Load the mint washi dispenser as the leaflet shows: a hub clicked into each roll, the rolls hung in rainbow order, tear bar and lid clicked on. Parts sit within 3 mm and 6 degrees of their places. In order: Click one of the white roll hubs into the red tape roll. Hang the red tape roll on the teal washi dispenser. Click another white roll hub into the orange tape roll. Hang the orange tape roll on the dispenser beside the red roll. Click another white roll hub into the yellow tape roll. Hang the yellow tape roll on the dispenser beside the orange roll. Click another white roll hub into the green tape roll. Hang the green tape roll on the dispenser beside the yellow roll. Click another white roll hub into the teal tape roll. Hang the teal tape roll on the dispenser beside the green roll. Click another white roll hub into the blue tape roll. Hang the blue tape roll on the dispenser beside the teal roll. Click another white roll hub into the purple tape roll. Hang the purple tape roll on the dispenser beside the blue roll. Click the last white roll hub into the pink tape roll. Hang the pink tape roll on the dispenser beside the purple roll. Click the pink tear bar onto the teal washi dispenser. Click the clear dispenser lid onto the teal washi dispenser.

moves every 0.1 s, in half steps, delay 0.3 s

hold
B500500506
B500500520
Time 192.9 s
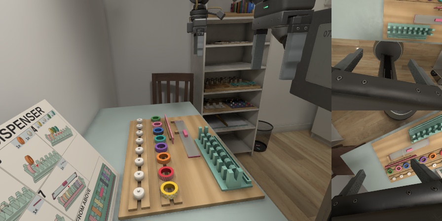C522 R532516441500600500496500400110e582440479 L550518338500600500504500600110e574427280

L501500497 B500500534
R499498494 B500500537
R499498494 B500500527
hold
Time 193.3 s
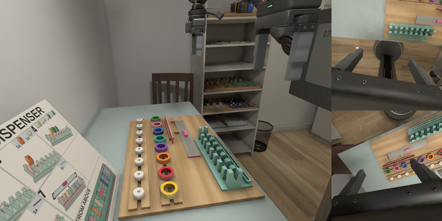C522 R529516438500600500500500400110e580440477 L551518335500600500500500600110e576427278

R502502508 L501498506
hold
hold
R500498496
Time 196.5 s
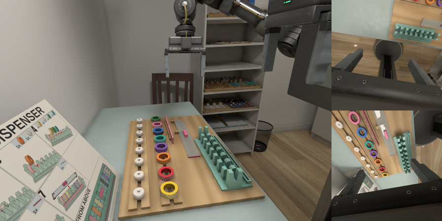C522 R514532402497597477599505509110e553456469 L553518329500600500494500600110e583427273

R490520445485424528500e476540496
R493518445484426530500e477544498
R494518447484426535500e479544499
R492514448482428536500e480546501
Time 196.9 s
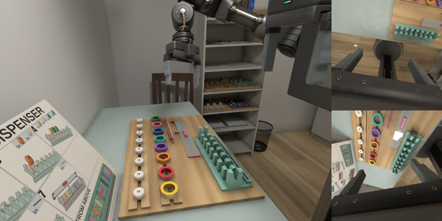C522 R512536392497594467580522555110e547464468 L553518329500600500494500600110e583427273

R493512450483430538500e481546498
R494512452484434539500e483546497
R494510452484438539500e484546499
R493508454483440542500e486548498
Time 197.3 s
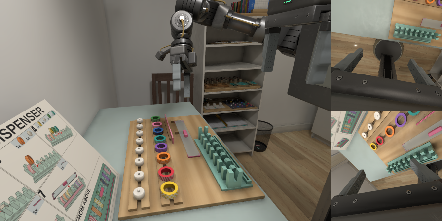C522 R510540379497588452525547585110e543474467 L553518329500600500494500600110e583427273

R492506457483444542500e487544497
R494506461485448541500e489544501
R493502463486452543500e490544498
R495502467486456543500e493542499
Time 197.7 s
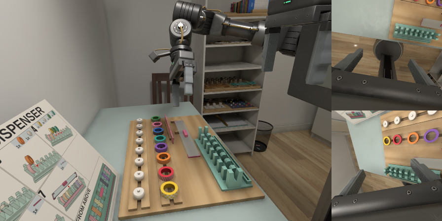C522 R509542369496581441470556578110e539483466 L553518329500600500494500600110e583427273

R494502470487460540500e495540503
R493502472488464539500e495538498
R492500475490468538500e496534500
R492500479491472536500e497530499
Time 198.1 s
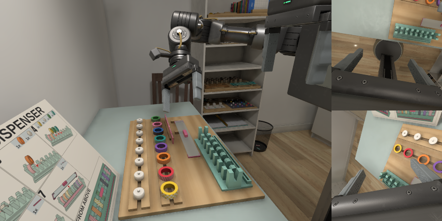C522 R507543361495572431430547554110e537492466 L553518329500600500494500600110e583427273

R493500481490474534500e499530503
R492500484491478531500e500528500
R493498486494482528500e497528499
R494498487495484525500e497524499
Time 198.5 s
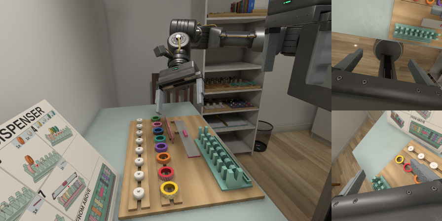C522 R505543356493565425409527533110e536499465 L553518329500600500494500600110e583427273

R496500491495486521500e498522501
R496500493496490515500
R497498495497492513500
R498500496498494510500
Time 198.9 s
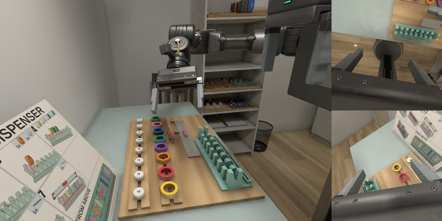C522 R504543353491560421402509518110e536505465 L553518329500600500494500600110e583427273

R499500498499498507500
R499500498499500503500
hold
hold
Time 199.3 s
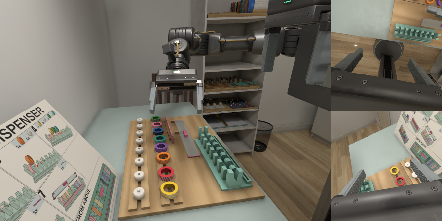C522 R503543352490558419401501513110e536507465 L553518329500600500494500600110e583427273

R487512497500500500460 L502494495
R471526496500500500460 L501488488
R445552492500500500460 L503478479
R425574488500500500460 L504470469
